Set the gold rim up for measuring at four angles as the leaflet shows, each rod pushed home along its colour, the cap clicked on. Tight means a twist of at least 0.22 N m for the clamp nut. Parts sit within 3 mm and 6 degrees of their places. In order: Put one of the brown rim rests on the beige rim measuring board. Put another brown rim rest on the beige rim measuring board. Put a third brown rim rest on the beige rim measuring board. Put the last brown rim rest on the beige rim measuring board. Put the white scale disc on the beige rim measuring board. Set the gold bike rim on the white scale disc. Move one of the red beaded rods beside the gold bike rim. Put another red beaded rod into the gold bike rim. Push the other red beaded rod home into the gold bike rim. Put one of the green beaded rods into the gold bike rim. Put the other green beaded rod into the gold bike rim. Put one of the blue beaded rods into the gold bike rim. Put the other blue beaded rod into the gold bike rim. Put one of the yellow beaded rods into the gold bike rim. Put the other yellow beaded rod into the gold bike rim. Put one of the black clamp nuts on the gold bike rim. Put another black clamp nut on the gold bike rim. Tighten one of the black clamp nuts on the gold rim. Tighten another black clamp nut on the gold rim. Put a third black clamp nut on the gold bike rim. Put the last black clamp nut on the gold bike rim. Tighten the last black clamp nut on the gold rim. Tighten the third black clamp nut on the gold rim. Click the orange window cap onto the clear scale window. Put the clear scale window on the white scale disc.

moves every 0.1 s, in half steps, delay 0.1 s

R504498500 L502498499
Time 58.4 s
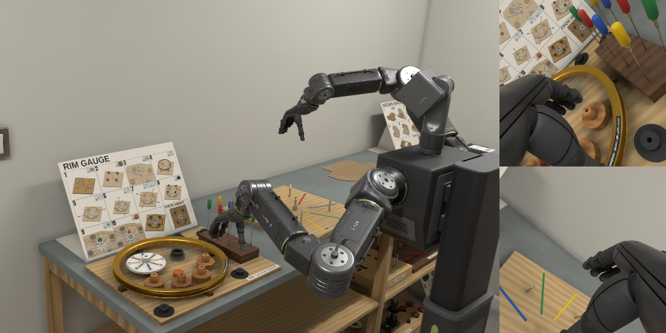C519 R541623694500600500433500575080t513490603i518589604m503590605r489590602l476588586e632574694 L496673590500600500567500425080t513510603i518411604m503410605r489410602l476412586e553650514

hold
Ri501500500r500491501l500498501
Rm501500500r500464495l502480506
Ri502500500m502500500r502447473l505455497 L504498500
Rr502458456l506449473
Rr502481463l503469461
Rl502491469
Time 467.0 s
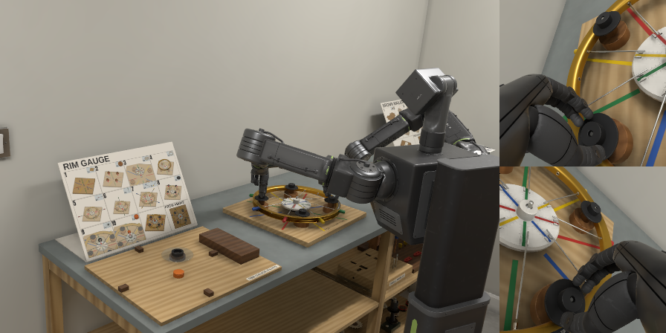C519 R586683718505600495433507574030t513518604i520560605m506561606r492534556l482533550e664599713 L521683712500600492501492400030t513482604i520439606m505439606r492466555l482467550e510614622

R501498502500374504500e555558523 L501494502505370502500
R499496503500376506500e553606530 L501496502503372503500
R499498503500372504500e539640532 L500496500501368504500e543488580
R503498501497366503500 L502498499499364503500e563470598
R504500500496360501500 L504498499497358503500e586454612
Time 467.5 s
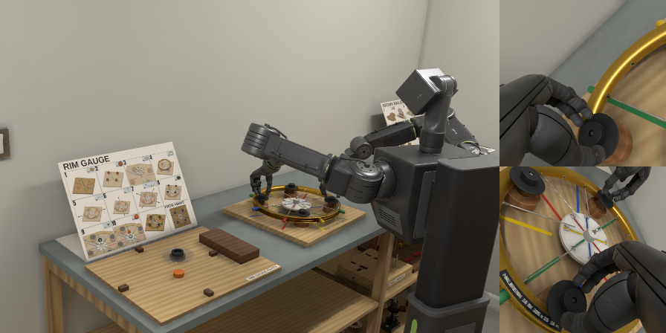C519 R585683718508600501400508497030t513518604i520561605m506561606r492534556l482533550e675612717 L521683713507600496578493437030t513482604i520439606m505439606r492466555l482467550e515612630

R503504497495370504500 L501502497497368503500e594452607
R502514495495408504500 L501512497500408504500
R500520496497466503500 L501518497500466504500
R500518496501540502500 L501516497499540503500
R501510497502594499500 L501510497498594501500e456508449
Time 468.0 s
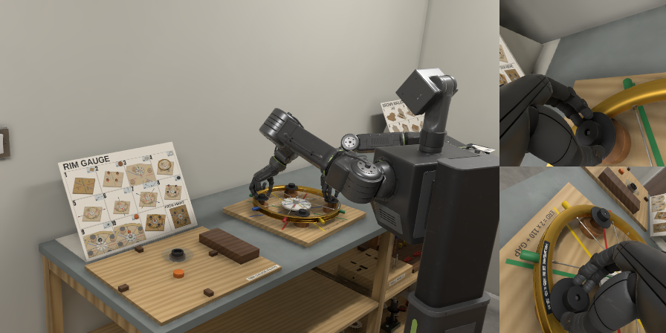C519 R586685718504600503428506431030t513518604i520561605m506561606r492534556l482533550e670628719 L521685713506600501600494506030t513482604i520439606m505439606r492466555l482467550e528606647

R502508499502626499500 L504510499497626499500e429534419
R501508502500634500500 L503510501499636498500e418560402
R501508502499632503500e508424493 L501510502499636498500i500501500e424568401
R503508501499628503500m499500500e496456495 L498510501500634500500i500501499e444550413
R503508501499630503500i499501500 L499510498500634500500
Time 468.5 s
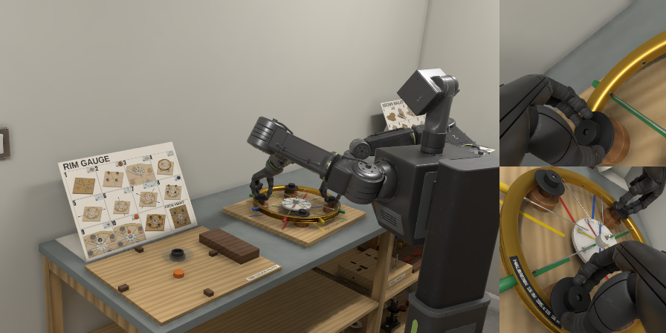C519 R586685718507600501400507497029t513518604i520560605m506560605r492534556l482533550e676617718 L522685713505600496578494438030t513482604i520439605m505439605r492466555l482467550e516611633

R503508501501632502500 L501508497500634500500m500499500
R501506504501636502500i499501501e443506497 L502508499500636500500
R501506502503634501500m500501501e421490491 L502508499500634500500i500499501m501498501
R501506502502636499500e396460477 L500508500500636500500
R503508501502640499500e373430458 L500508500500640500500
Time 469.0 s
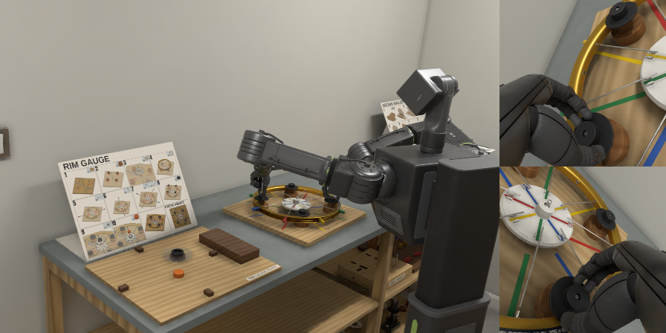C519 R586685718504600495434507575029t513518604i520560605m505560605r492534556l482533550e670615718 L522685713500600493500493400029t513482604i520441604m505440604r492466555l482467550e510617623

R503508501501644497500m501502501e360422442 L500508500501648497500
R505508502501648497500e356426426 L502508499500654496500i500498501
R505504502501638497500i500503501e371436420 L504504499500642496500m500498501
R505492502502598499500 L506492500501600497500i501499501
R504484500502542499500i500504501m500503501 L506484500501542497500i501499501m499498501
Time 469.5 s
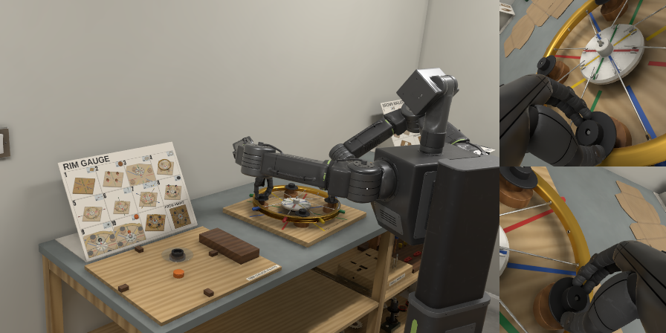C519 R585685718499600493522507597028t513518604i520559605m505559605r492534556l482533550e646601707 L521685713494600496418493443030t513482604i519439605m506440605r492466555l482467550e514628632

R504484500503468501500e512468491 L506482500500468500500
R504486499503410501500i500501500m500501500e552476516 L506484498501410502500
R505492496500372500500i500499499m500499499e591506545 L502490495501372502500i500501499m500501499
R502494495500358500500e611524557 L502494495502356499500
R502498499500358500500i500499500 L504496499504354499500
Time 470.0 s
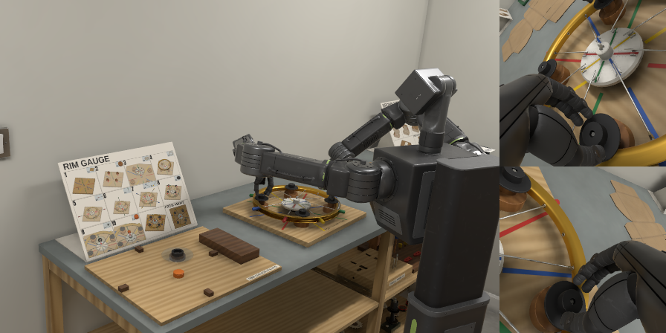C519 R585683718500600494507506600031t513518604i520562606m505562606r492534556l482533550e647596706 L521683713494600494428492431031t513482604i520439606m505438606r492466555l482467550e512626628

R503500501501360502500 L505498502504358499500
R504500499499360503500e597526532 L506496500504360499500e505452496
R503500497499360503500 L504496499504360499500
R504498499499364503500 L502496499504362500500
R501496502500370504500e556548521 L501496502505368502500
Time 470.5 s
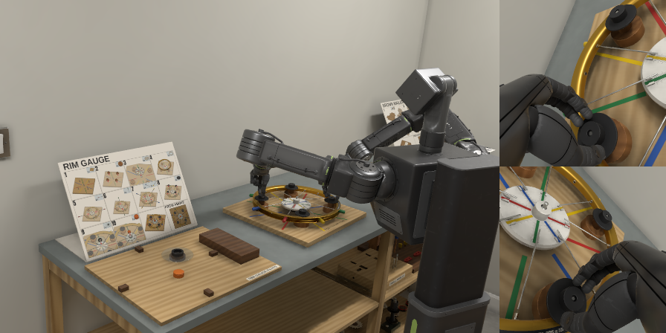C519 R586683717507600496423508563030t513518604i520561606m505561605r492534556l482533550e667600713 L521683712502600492516491402030t513482604i520439605m505439605r492466555l482467550e510615622

R497496503500374506500e558602531 L499498503503370503500
R499496503499372507500e546644533 L500498500501368504500e543484582
R503498503498368505500 L502498499499364503500e559472595
R506500500497360503500 L504498499499358503500e582454609
R503502497497368503500 L503500497499366503500e592452607
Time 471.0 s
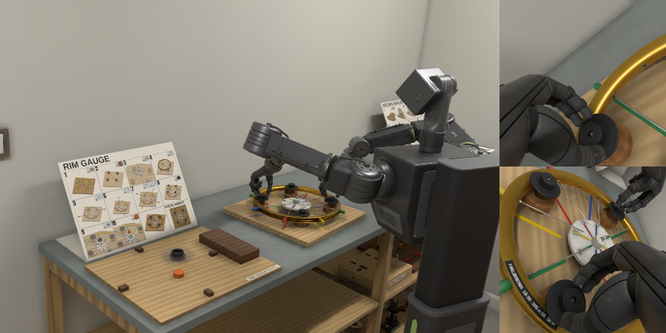C519 R585683718508600502402508481030t513518604i520561606m505561605r492534556l482533550e676617718 L521683713507600497587492451030t513482604i520439605m505439605r492466555l482467550e516612634

R502512495497404503500 L501510497500402504500
R500520496497460503500 L499518498500458504500
R501520497498532501500 L499518498499532503500
R499512498500590500500 L501512497498590501500
R502508499502624499500e543440500 L503510497497626499500e432528422
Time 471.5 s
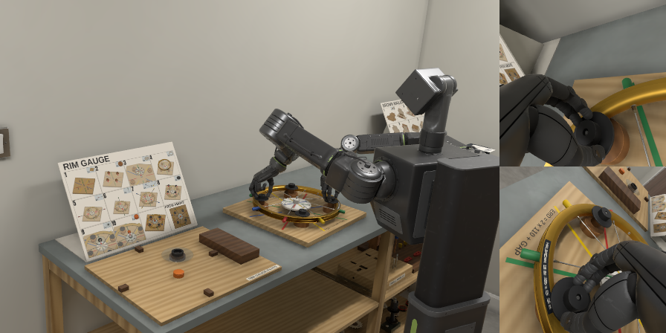C519 R586685718504600504425505434030t513518604i520560605m505561605r492534556l482533550e671628719 L521685713506600501600494502029t513482604i520440605m505440605r492466555l482467550e527606646

R501508502500634500500i500501500e526414494 L502508499497638499500m500499501e421552405
R501508502499634503500e510426494 L501508502500638500500i500500501e423568399
R501508502499632503500e498454494 L498508501500636500500i500501501
R503508501499632503500e481482497 L500508500500636500500m501499501
R503506501501634502500i499501501 L502510499500638500500
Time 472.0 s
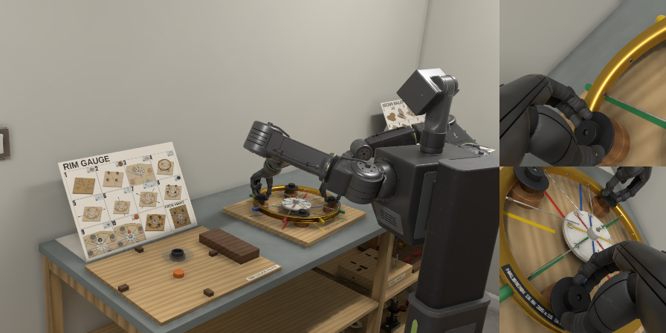C519 R586685718507600499401507512029t513518604i521560605m505561605r492534556l482533550e676615718 L521685713504600496567494426029t513482604i520440605m505440605r492466555l482467550e514613630

R501506504501636502500m500500501 L502510499500638500500
R501506502503636501500e423498492 L499510498500636500500
R501508502502636499500e402472481 L500510500500636500500i500497501
R502508499502640499500e375440462 L500508500499640498500
R503508501501644497500e358420441 L500508500501646497500i501496501m500498501
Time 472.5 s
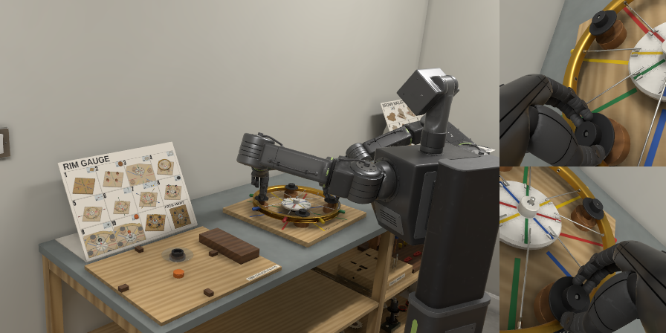C519 R586685718503600494448507585029t513518604i520560605m505559605r492534556l482533550e666614717 L522685713498600493482493402028t513482604i520441605m506440605r492466555l482467550e510619622

R504508500501648497500e352416421 L502510499501652497500
R505506502501638497500i499503501m500502501e365430416 L504510499502642495500i501496501m500498501
R505506502504598499500i499503501m500503501 L506510498501602497500
R505506502502556499500 Lm499498501
R504506500i499504501m500504501 L506508500
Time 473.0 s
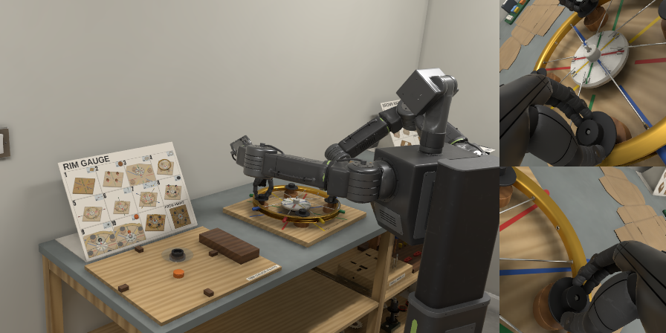C519 R585685718498600494536506593028t513518604i520559605m505559605r492534556l482533550e642599705 L521685713495600497411494455029t513482604i520440605m506440605r492466555l482467550e515629635

Ri500505501
Ri500506501 Lm500497501
Li502495501
R504502500i500506501m500504501 L504504499i502494501
R505492502 L504492499m500496500
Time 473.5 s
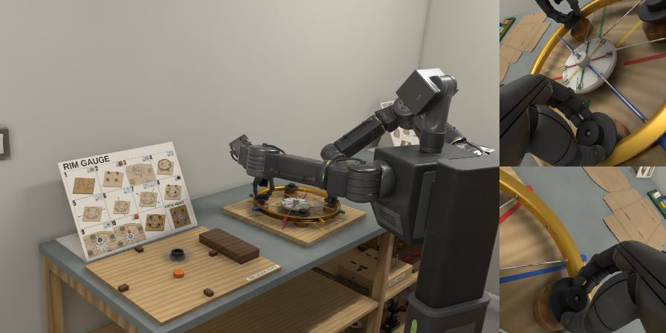C519 R585685717498600495544506589029t513518604i519559605m505560605r492534556l482533550e639599703 L521685713495600498407494464028t513482604i520441605m505440605r492466555l482467550e517630637

R505484502500488500500i501506501 L504484499498490501500
R503484503500450500500i501505500m501502500e529474503 L504482499500454500500i501494500e479478463
R502486499501408502500i501499500m500498500e555478519 L504484499500414500500i500500499m500501500e466470436
R502492495500376500500i500496499m500497499e593510549 L502490495500384500500i499503499m500502500e463460422
R502496495500362500500e620544568 L502494495502372499500i499504500m500502500e469454428
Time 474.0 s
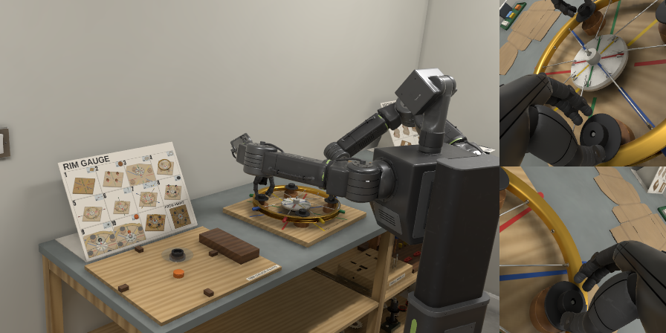C519 R585684718499600494526506596033t513518604i520565606m506563606r492534556l482533550e643596703 L521684713494600496415493448033t513482604i521436606m505437605r492466555l482467550e514627633

R504498499501358502500 L504498499502368499500
R503500503499358503500 L505498502504368499500m500501500
R503500501499358503500 L504498500504368499500e502442484
R503500497499360503500 L504496499504370499500
R503498497499366503500e562524516 L504496499504376500500
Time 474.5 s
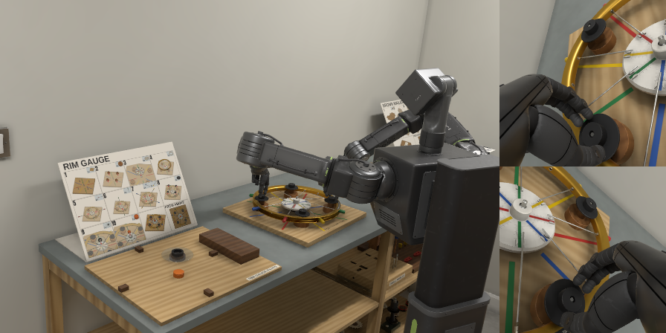C519 R586683718505600495437507578030t513518604i520561605m505561605r492534556l482533550e664601713 L521683713499600492486492401030t513482604i520439606m505439605r492466555l482467550e510616622

R502498499500372504500 L502496499503382501500
R499496503500376504500e548576524 L501498502503384503500
R499496503500378506500 L501496502501384504500
R501498502498374505500 L500498500501380502500
R502500499497368503500 L502498499501376502500e547490580
